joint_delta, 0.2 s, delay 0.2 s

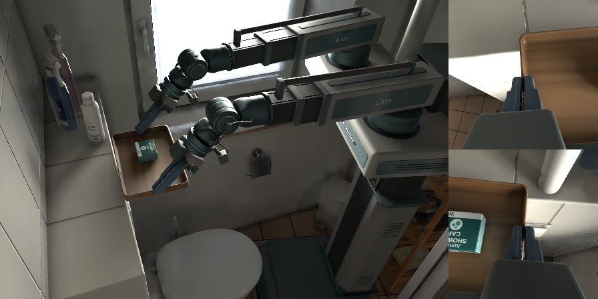R joints -22 82 85 -7 -49 10, 732 76 446, 64 15 -75, 24 -97 0, 3. L joints 12 42 41 -2 -49 3, 677 305 445, 64 16 -75, 24 -97 0, 3. Torso joints 942. Camera 614 931 1126, -11 -74 -67, -99 11 4

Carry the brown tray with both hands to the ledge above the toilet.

R497542542478500530497 L516545545529507458497
